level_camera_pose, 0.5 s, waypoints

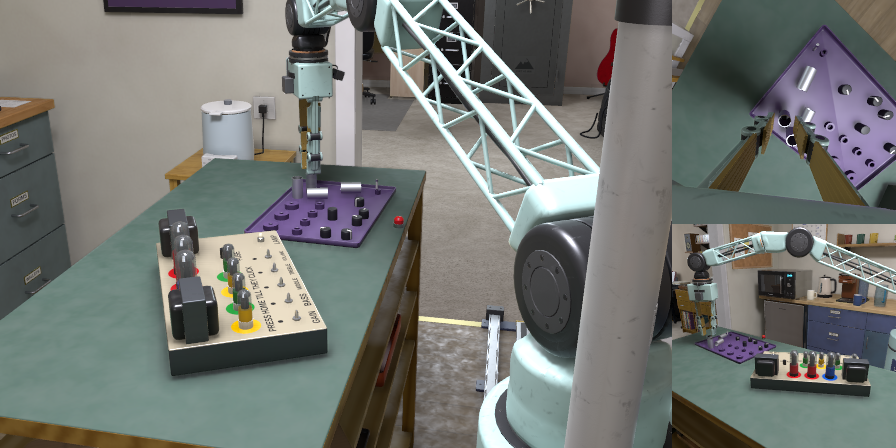R -64 513 1717, 0 100 0, 30 0 -96, 39. Base. Camera 595, 0 37 93, 100 1 0
R484628679500600500530500404039 B500500500

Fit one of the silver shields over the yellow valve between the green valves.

R484636679
